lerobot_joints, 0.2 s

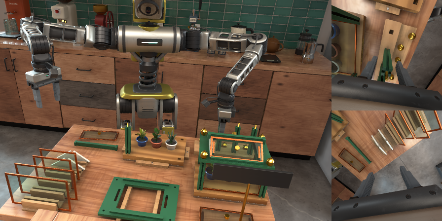R joints 124 71 -121 99 -79 90 -26, 420 -390 282, 0 0 -100, 78 -62 0, 66. L joints 102 61 -125 109 -92 65 -57, 399 298 126, 0 0 -100, -97 23 0, 48. Torso joints 480. Base. Camera 1379 -76 735, -88 12 -46, 11 99 5
{"right_j1.pos": 123.6, "right_j2.pos": 70.6, "right_j3.pos": -120.6, "right_j4.pos": 99.3, "right_j5.pos": -79.5, "right_j6.pos": 89.7, "right_j7.pos": -25.9, "right_grip.pos": 60, "left_j1.pos": 102.2, "left_j2.pos": 61.3, "left_j3.pos": -124.9, "left_j4.pos": 109.4, "left_j5.pos": -92.5, "left_j6.pos": 65.4, "left_j7.pos": -56.7, "left_grip.pos": 44, "t1.pos": 479.9, "forward.pos": 0.0, "left.pos": 0.0, "turn_left.pos": 0.0}

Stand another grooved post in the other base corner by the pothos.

{"right_j1.pos": 123.6, "right_j2.pos": 70.6, "right_j3.pos": -120.6, "right_j4.pos": 99.3, "right_j5.pos": -79.5, "right_j6.pos": 89.7, "right_j7.pos": -25.9, "right_grip.pos": 60, "left_j1.pos": 102.3, "left_j2.pos": 61.1, "left_j3.pos": -125.0, "left_j4.pos": 109.7, "left_j5.pos": -92.9, "left_j6.pos": 65.4, "left_j7.pos": -56.2, "left_grip.pos": 11, "t1.pos": 479.8, "forward.pos": 0.0, "left.pos": 0.0, "turn_left.pos": 0.0}
